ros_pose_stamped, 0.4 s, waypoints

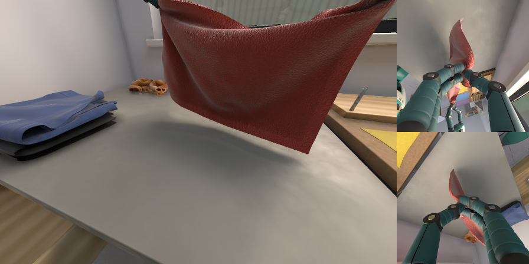R 436 -119 1044, 4 28 -96, -71 69 17, 0, tips 0 -3 144, 12 1 145, -12 2 145. L 559 207 1085, 15 -43 -89, 93 -25 28, 0, tips 0 10 146, 12 -6 146, -12 -7 147. Base. Head 14 32. Camera 189 22 980, 83 21 -52, 25 -97 0
right_pose: {position: {x: 0.4361, y: -0.1193, z: 1.0444}, orientation: {x: -0.377, y: 0.916, z: 0.121, w: 0.072}}
right_gripper: {position: 0.0000}
right_thumb: {thumb_x: 0.0000, thumb_y: -0.0027, thumb_z: 0.1436}
right_index: {index_x: 0.0115, index_y: 0.0010, index_z: 0.1450}
right_middle: {middle_x: -0.0115, middle_y: 0.0024, middle_z: 0.1454}
left_pose: {position: {x: 0.5588, y: 0.2066, z: 1.0850}, orientation: {x: 0.788, y: 0.568, z: -0.067, w: 0.227}}
left_gripper: {position: 0.0000}
left_thumb: {thumb_x: 0.0000, thumb_y: 0.0097, thumb_z: 0.1456}
left_index: {index_x: 0.0115, index_y: -0.0057, index_z: 0.1462}
left_middle: {middle_x: -0.0115, middle_y: -0.0067, middle_z: 0.1469}
base: {forward: 0.0000, left: 0.0000, turn_left: 0.000}
head: {pan: 0.250, tilt: 0.550}

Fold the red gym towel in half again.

right_pose: {position: {x: 0.4374, y: -0.1271, z: 1.0625}, orientation: {x: -0.495, y: 0.851, z: 0.134, w: 0.115}}
right_thumb: {thumb_x: 0.0000, thumb_y: 0.0238, thumb_z: 0.1251}
right_index: {index_x: 0.0115, index_y: -0.0204, index_z: 0.1320}
right_middle: {middle_x: -0.0115, middle_y: -0.0189, middle_z: 0.1323}
left_pose: {position: {x: 0.5281, y: 0.2104, z: 1.0850}, orientation: {x: 0.757, y: 0.609, z: -0.101, w: 0.213}}
left_thumb: {thumb_x: 0.0000, thumb_y: -0.0222, thumb_z: 0.1249}
left_index: {index_x: 0.0115, index_y: 0.0180, index_z: 0.1329}
left_middle: {middle_x: -0.0115, middle_y: 0.0187, middle_z: 0.1324}
base: {forward: 0.0001, left: 0.0000, turn_left: 0.000}
head: {pan: 0.252, tilt: 0.549}
